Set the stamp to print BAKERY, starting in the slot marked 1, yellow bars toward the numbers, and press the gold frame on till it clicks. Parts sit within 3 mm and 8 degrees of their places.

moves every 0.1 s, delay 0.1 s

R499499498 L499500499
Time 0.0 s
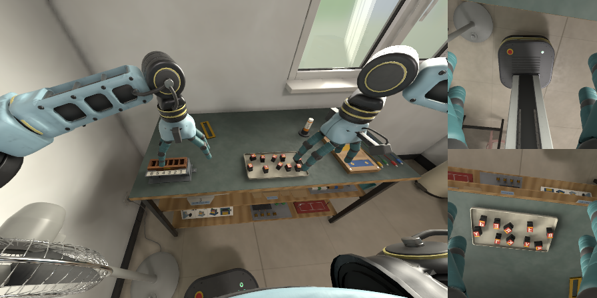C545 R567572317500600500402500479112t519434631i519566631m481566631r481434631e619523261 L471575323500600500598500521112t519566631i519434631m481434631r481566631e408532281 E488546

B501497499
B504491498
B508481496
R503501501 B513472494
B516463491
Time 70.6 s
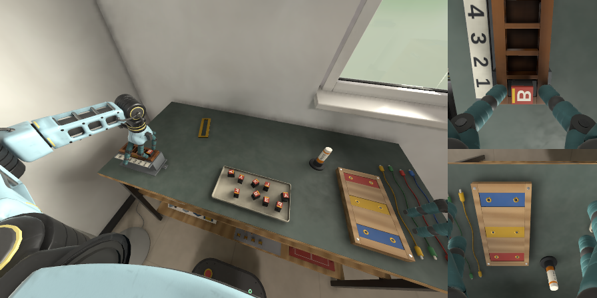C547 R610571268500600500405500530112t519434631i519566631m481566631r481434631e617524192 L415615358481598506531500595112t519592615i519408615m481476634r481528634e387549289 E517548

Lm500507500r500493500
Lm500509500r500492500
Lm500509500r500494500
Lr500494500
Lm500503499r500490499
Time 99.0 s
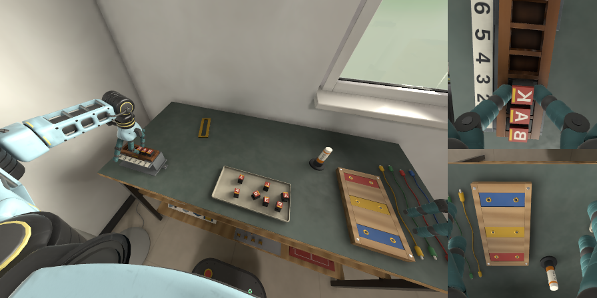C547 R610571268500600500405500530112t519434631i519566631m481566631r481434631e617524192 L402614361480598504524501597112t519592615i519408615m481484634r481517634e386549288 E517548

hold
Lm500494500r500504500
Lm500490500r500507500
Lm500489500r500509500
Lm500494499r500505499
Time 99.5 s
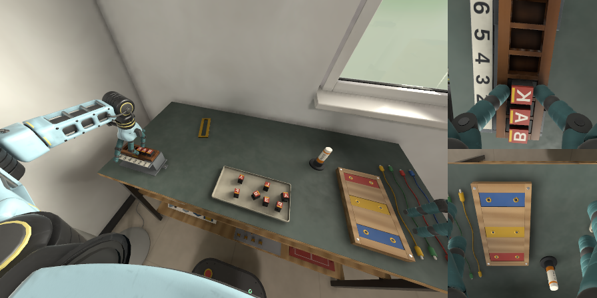C547 R610571268500600500405500530112t519434631i519566631m481566631r481434631e617524192 L402614362480598504524501597112t519592615i519408615m481474634r481524634e386549288 E517548

Lm500500498r500501498
Lm500503498r500498498
Lm500503498r500498498
hold
Lm500501499r500500499
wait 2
L500495499
L501489499501501500500
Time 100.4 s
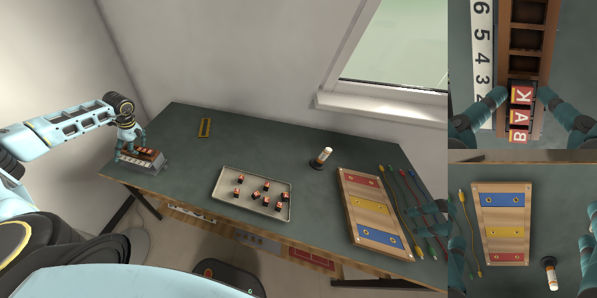C547 R610571268500600500405500530112t519434631i519566631m481566631r481434631e617524192 L402614362480598504524501597112t519592615i519408615m481477631r481522631e386549288 E517548

L505483497501504500500
L513480495501509500500
L530484490500520500500
L547491486500532500500
L563497480500542500500
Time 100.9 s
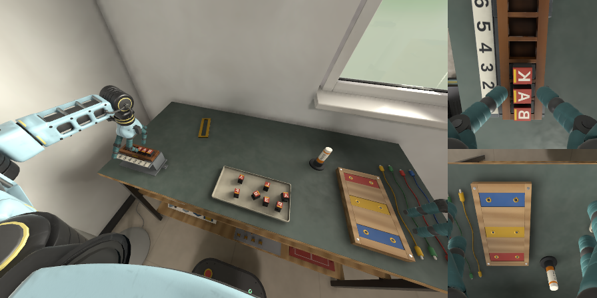C547 R610571268500600500405500530112t519434631i519566631m481566631r481434631e617524192 L412607359481598510545499589112t519592615i519408615m481477631r481522631e385548287 E517548

L573499477499548500500
L579500474499551500500
L581500473499552500500
L581500472499553499500
L582500471499553499500e520504527
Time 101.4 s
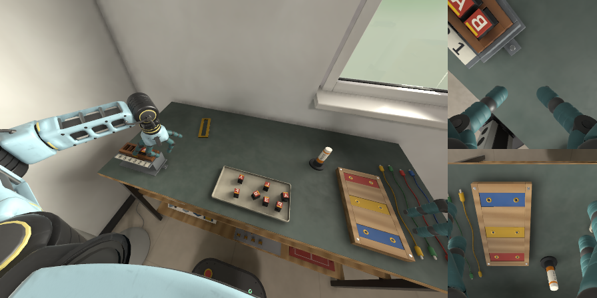C547 R610571268500600500405500530112t519434631i519566631m481566631r481434631e617524192 L443607350490598520592501540112t519592615i519408615m481477631r481522631e389550293 E517548

L582500470499553499500e527501532
L582500469500553499500e533504534
L582500468500553499500e538505535
L582500467499553499500e546506536
L581500466499553499500e551506534
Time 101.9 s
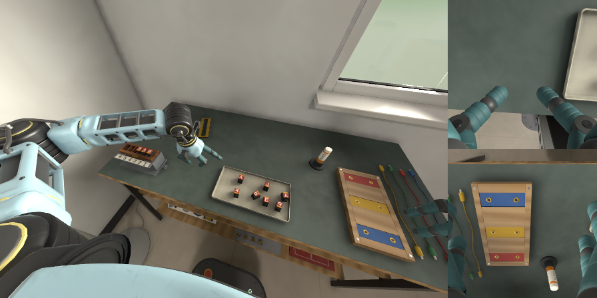C547 R610571268500600500405500530112t519434631i519566631m481566631r481434631e617524192 L480607337507598520591501459112t519592615i519408615m481477631r481522631e405552308 E517548

L580500465499553499500e557506531
L579501464499552499500e562505527
L579503463499552499500
L577511463500552499500
L574522463500552499500
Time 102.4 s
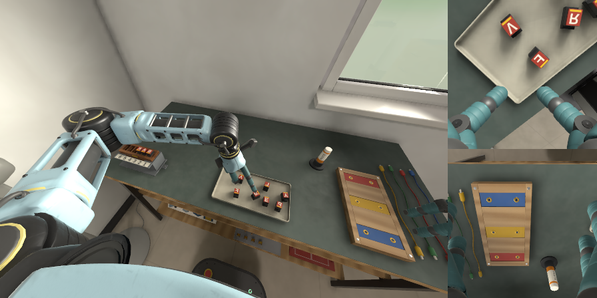C547 R610571268500600500405500530112t519434631i519566631m481566631r481434631e617524192 L516608321518598507533501405112t519592615i519408615m481477631r481522631e433554320 E517548

L565534467500546498500
L553539473499538498500
L534532481500525498500
L518521489500514498500
L506510495
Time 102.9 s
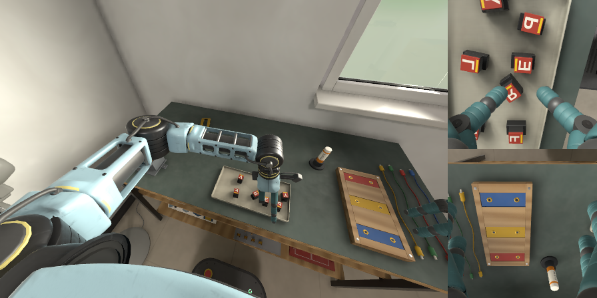C547 R609571268500600500405500530112t519434631i519566631m481566631r481434631e616524192 L540622309519598495474500403112t519592615i519408615m481477631r481522631e454561319 E517548

L501504498
hold
L500500500500500500500
hold
hold
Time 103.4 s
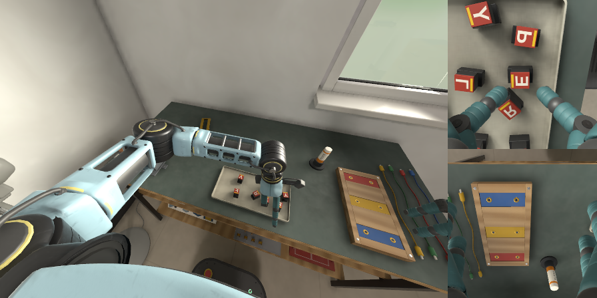C547 R609571268500600500405500530112t519434631i519566631m481566631r481434631e617524192 L542624308520598494471500404112t519592615i519408615m481477631r481522631e455562319 E517548

hold
L500500500500499500500
L502503500
L504507500500499500500
L503512499500499500500
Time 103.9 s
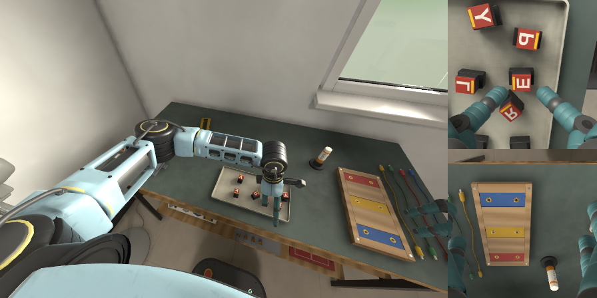C547 R609571268500600500405500530112t519434631i519566631m481566631r481434631e617524192 L543625309520598494472500404112t519592615i519408615m481477631r481522631e456562319 E517548

L502514499
L500513499
L499508500
L499504500
hold
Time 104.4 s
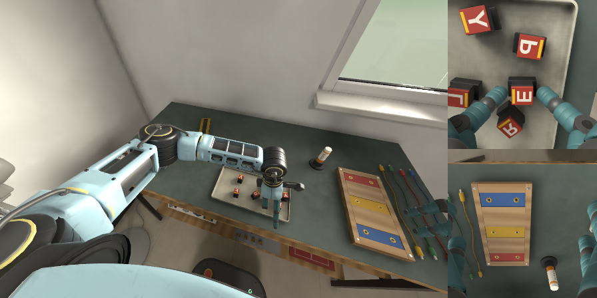C547 R609571268500600500405500530112t519434631i519566631m481566631r481434631e617524192 L544630309520598494473500404112t519592615i519408615m481477631r481522631e457565318 E517548

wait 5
L498499500
hold
hold
hold
Lm500507500r500492500
Lm500509501r500491501
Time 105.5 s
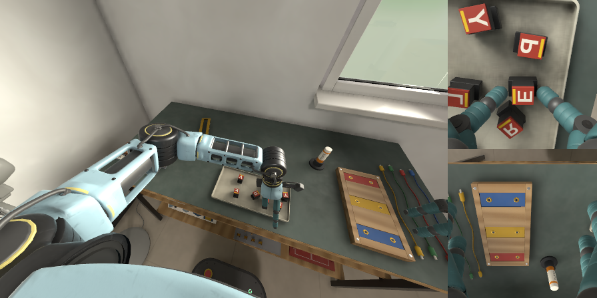C547 R609571268500600500405500530112t519434631i519566631m481566631r481434631e617524192 L544630309520598494473500404112t519592615i519408615m481479631r481521631e457565318 E517548

Lm500509501r500491501
Lm500510500r500490500
Lm500511499r500489499
Lm500513498r500487498
hold
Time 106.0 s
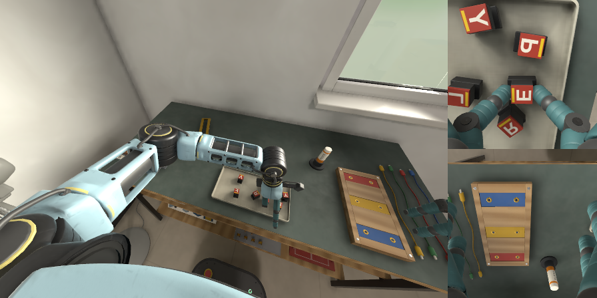C547 R609571268500600500405500530112t519434631i519566631m481566631r481434631e617524192 L544629309520598494473500404112t519592615i519408615m481483634r481516634e457564318 E517548

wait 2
L499497499
L498490499500499499500
L496474501500498499500
L491459503500495500500
L477448509500486500500
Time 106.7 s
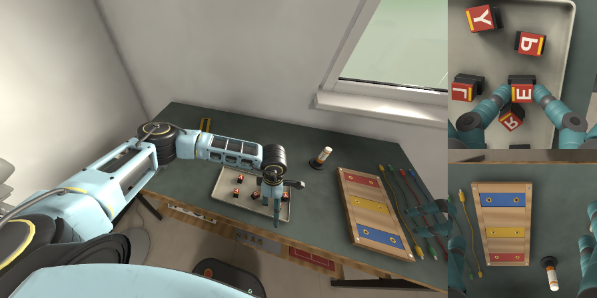C547 R609571268500600500405500530112t519434631i519566631m481566631r481434631e617524192 L542621309520598495475500403112t519592615i519408615m481483635r481516635e455561319 E517548

L461446516500476500500
L443454525500465500500
L431466531500457500500
L423481533499453501500
L420492533499451501500
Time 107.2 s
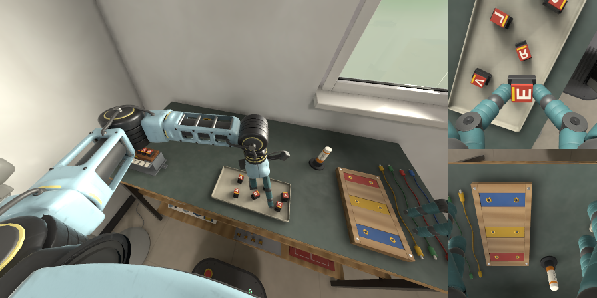C547 R609571268500600500405500530112t519434631i519566631m481566631r481434631e617524192 L522604319522598505521500402112t519592615i519408615m481483635r481516635e430552320 E517548

L419498533499451501500
L419500533500451501500
L417500532500451501500
L416501532500450501500
L416501531500450501500e454493462
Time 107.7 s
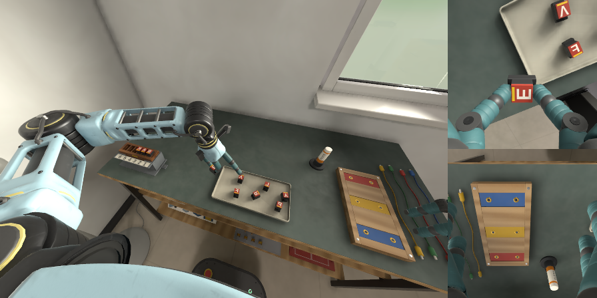C547 R610571268500600500405500530112t519434631i519566631m481566631r481434631e617524192 L486603334513598517583499444112t519592615i519408615m481483635r481516635e402551306 E517548

L416501530499450501500e460492462
L416500528499451501500
L416500528500451501500
L416500527500450501500
L415500526500450501500
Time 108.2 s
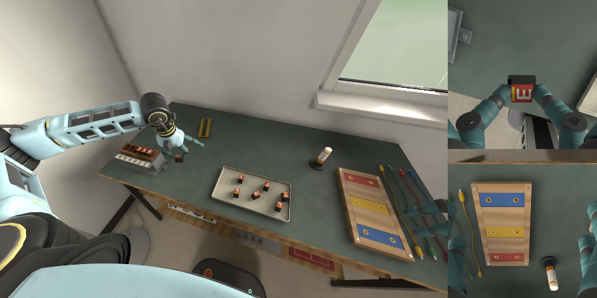C547 R610571268500600500405500530112t519434631i519566631m481566631r481434631e617524192 L448603348498598520599499517112t519592615i519408615m481483635r481516635e387548290 E517548

L416500524500450501500
L417500523500451501500
L419500522500452501500
L424500521500455501500
L438501516500463502500
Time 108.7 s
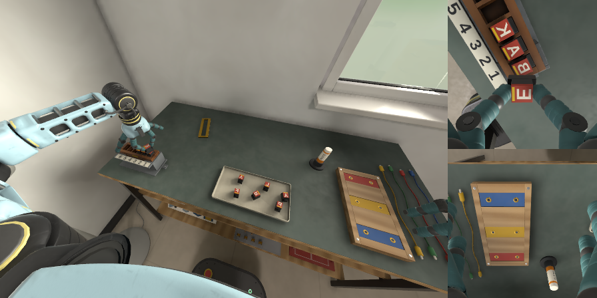C547 R610571268500600500405500530112t519434631i519566631m481566631r481434631e617524192 L411603359485598512560499580112t519592615i519408615m481483635r481516635e384548285 E517548

L455503511500472502500
L474509506500483502500
L488515502
L496516500
L499512499
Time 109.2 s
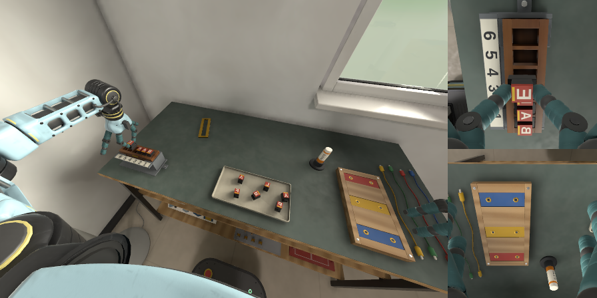C547 R610571268500600500405500530112t519434631i519566631m481566631r481434631e617524192 L396607363481598506531500595112t519592615i519408615m481483635r481516635e385549286 E517548

L499507499501500500500
hold
hold
hold
hold
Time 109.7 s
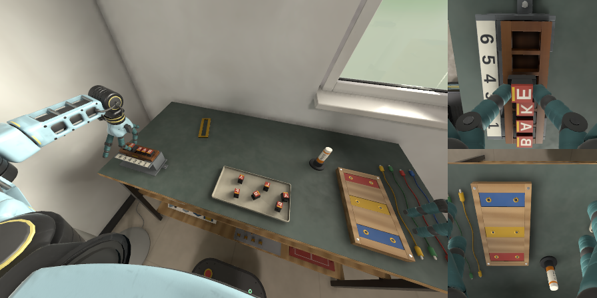C547 R610571268500600500405500530112t519434631i519566631m481566631r481434631e617524192 L395610363480598507530500595112t519592615i519408615m481483635r481516635e385549286 E517548

hold
L501499499
L502499499
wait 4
L501501500
L502502502
L502502502
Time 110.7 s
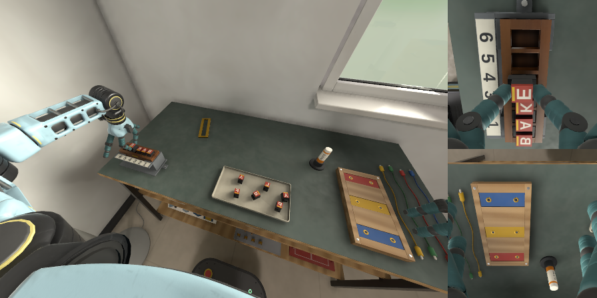C547 R610571268500600500405500530112t519434631i519566631m481566631r481434631e617524192 L396610363480598507530500595112t519592615i519408615m481483635r481516635e385549287 E517548

L502502501
L501503499
L500504499
L500505499
L500506499
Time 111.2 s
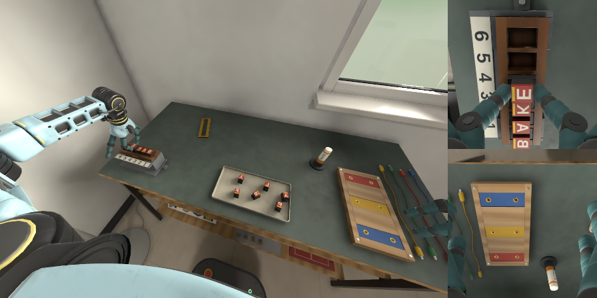C547 R610571268500600500405500530112t519434631i519566631m481566631r481434631e617524192 L396611364480598507530500595112t519592615i519408615m481483635r481516635e386549287 E517548

L500506499
L500505499
L500503499
hold
hold
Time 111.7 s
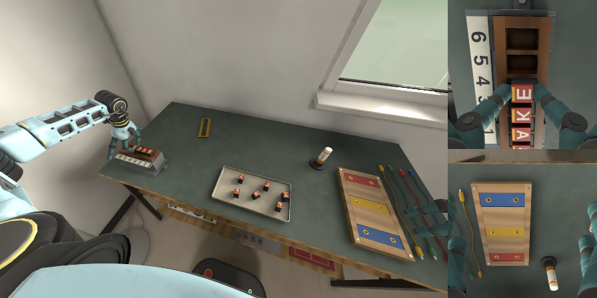C547 R610571268500600500405500530112t519434631i519566631m481566631r481434631e617524192 L396614364480598507530500595112t519592615i519408615m481483635r481516635e386550287 E517548

hold
Lm500495500r500508500
Lm500492500r500512500
Lm500490500
Lm500495499r500505499
Lm500500498r500498498
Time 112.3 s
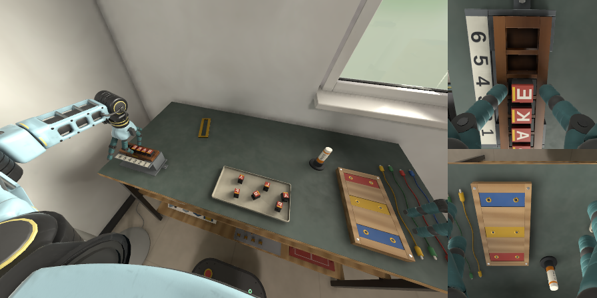C547 R610571268500600500405500530112t519434631i519566631m481566631r481434631e617524192 L396614364480598507530500595112t519592615i519408615m481475635r481527635e386550287 E517548

Lm500502498r500497498
Lm500502498r500497498
Lm500501498r500498498
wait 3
L500495499
L501490499500501500500
L505483498500504500500
